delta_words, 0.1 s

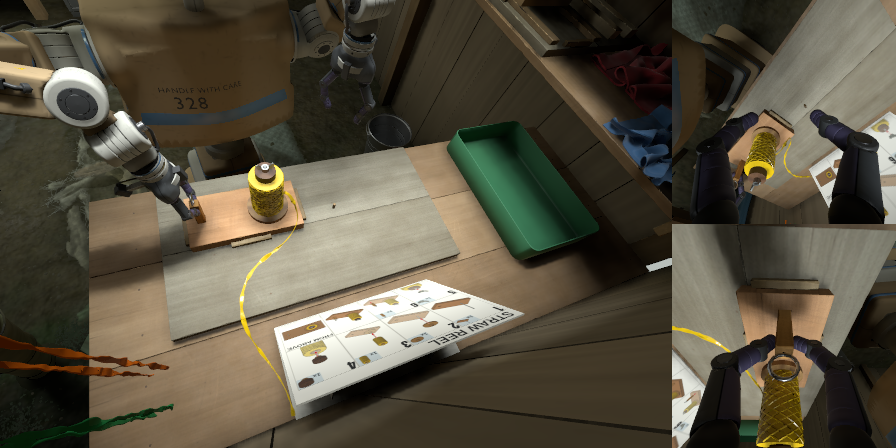R -226 638 361, 23 97 8, -32 -1 95, 13, tips 0 -15 146, 0 15 146. L 95 485 558, 0 100 0, 88 0 -48, 60, tips 0 39 146, 0 -38 147. Base. Camera 1558, 14 87 47, 99 -16 0

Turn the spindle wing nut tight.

R down 6 tipaway 0 close 13t500522489i500468482 L right 0 tipaway 0i500499499 B500500500
